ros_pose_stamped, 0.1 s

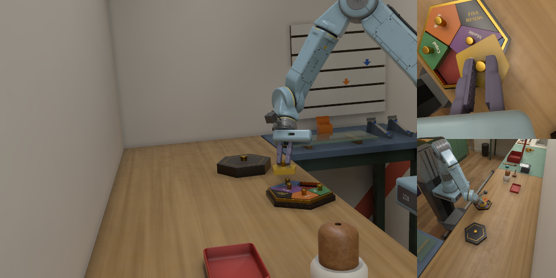R 508 -118 91, 30 57 -77, 88 -47 0, 12. Camera 827 1020 404, -10 -97 -20, -99 12 -7
pose: {position: {x: 0.5083, y: -0.1181, z: 0.0910}, orientation: {x: -0.807, y: -0.483, z: -0.290, w: 0.176}}
gripper: {position: 0.0123}

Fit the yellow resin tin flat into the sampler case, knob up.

pose: {position: {x: 0.4878, y: -0.1060, z: 0.0891}, orientation: {x: -0.767, y: -0.545, z: -0.275, w: 0.199}}
gripper: {position: 0.0004}
